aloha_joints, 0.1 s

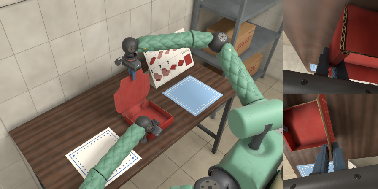R joints 119 22 -103 84 -61 93 -30, 805 -1 272, -5 0 -100, 100 0 -5, 10. L joints 77 51 -77 133 92 -59 -11, 555 22 31, 0 -64 -77, 100 0 0, 9. Torso joints 457. Base. Camera -81 777 1214, 53 -51 -68, -70 -72 0
[1.346, 0.883, -1.342, 2.321, 1.611, -1.022, -0.184, 0.08, 2.084, 0.390, -1.789, 1.473, -1.069, 1.630, -0.528, 0.09, 0.457, 0.000, 0.000, 0.000]

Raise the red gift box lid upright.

[1.339, 0.884, -1.344, 2.320, 1.611, -1.014, -0.186, 0.00, 2.090, 0.386, -1.779, 1.451, -1.056, 1.650, -0.538, 0.46, 0.456, 0.000, 0.000, 0.000]
